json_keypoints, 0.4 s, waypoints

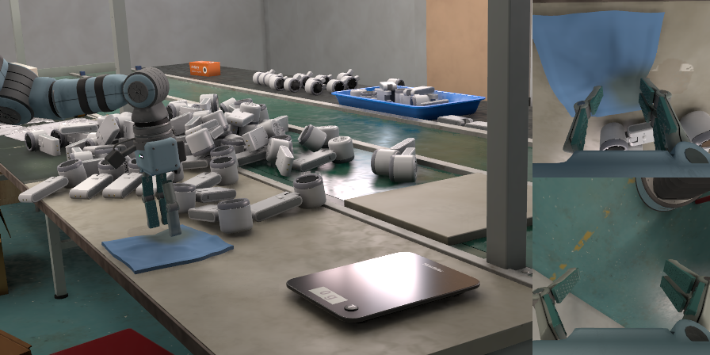R 429 -354 848, 0 0 -100, 0 100 0, 120. L 338 462 789, 4 6 -100, -70 71 1, 59. Camera 908 -738 1163, -30 93 -23, 95 29 -6
{"right": {"points": [428.9, -354.0, 968.5, 429.2, -424.0, 848.5, 429.2, -284.1, 848.4]}, "left": {"points": [333.3, 455.2, 908.5, 310.5, 490.1, 789.2, 366.0, 433.7, 788.4]}}

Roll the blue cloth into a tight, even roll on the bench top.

{"right": {"points": [429.3, -354.5, 968.0, 429.5, -424.4, 847.9, 429.5, -284.4, 848.0]}, "left": {"points": [361.4, 430.0, 893.0, 333.9, 493.1, 777.0, 420.6, 405.2, 774.3]}}
